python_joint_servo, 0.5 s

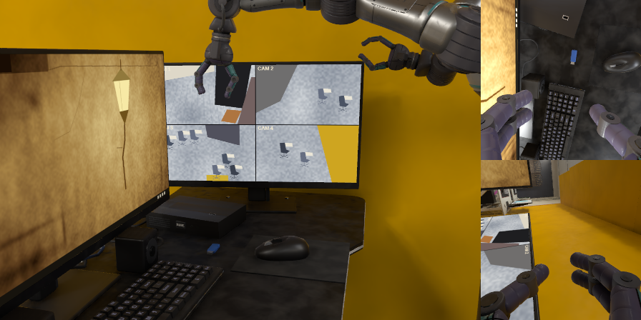R joints 124 -4 49 122 -14 85 -35, 333 111 423, 71 66 23, -18 -15 97, 16, tips 0 -15 94, 8 12 96, -8 12 96. L joints 117 16 -60 48 48 -74 -8, 392 458 343, 12 10 -99, -68 -72 -15, 43, tips 0 27 96, 8 -26 97, -8 -26 97. Torso joints 402. Camera -493 910 413, 85 -49 -21, -50 -87 -1
right.servo_j([2.158, -0.071, 0.863, 2.136, -0.245, 1.482, -0.614])
right.gripper.move(0.016)
right.move_thumb(0.000, -0.015, 0.094)
right.move_index(0.008, 0.012, 0.096)
right.move_middle(-0.008, 0.012, 0.096)
left.servo_j([2.038, 0.287, -1.039, 0.833, 0.836, -1.294, -0.136])
left.gripper.move(0.043)
left.move_thumb(0.000, 0.027, 0.096)
left.move_index(0.008, -0.026, 0.097)
left.move_middle(-0.008, -0.026, 0.097)
torso.move(0.402)

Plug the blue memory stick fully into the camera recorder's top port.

right.servo_j([2.142, -0.087, 0.870, 2.120, -0.247, 1.515, -0.615])
right.gripper.move(0.020)
right.move_thumb(0.000, -0.016, 0.096)
right.move_index(0.008, 0.015, 0.097)
right.move_middle(-0.008, 0.015, 0.097)
left.servo_j([2.029, 0.294, -1.033, 0.806, 0.835, -1.297, -0.134])
left.gripper.move(0.044)
left.move_thumb(0.000, 0.029, 0.096)
left.move_index(0.008, -0.027, 0.097)
left.move_middle(-0.008, -0.027, 0.097)
